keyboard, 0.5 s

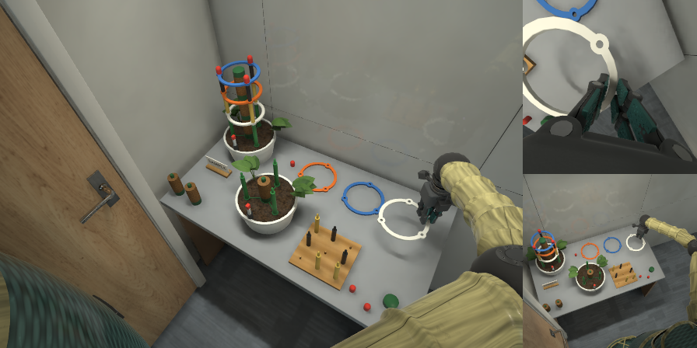R 443 921 551, 1 100 1, 100 -1 3, 16. Base. Camera 1051, -8 77 64, 100 10 0

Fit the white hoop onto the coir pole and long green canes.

> a95 r60 w25 e1 x16
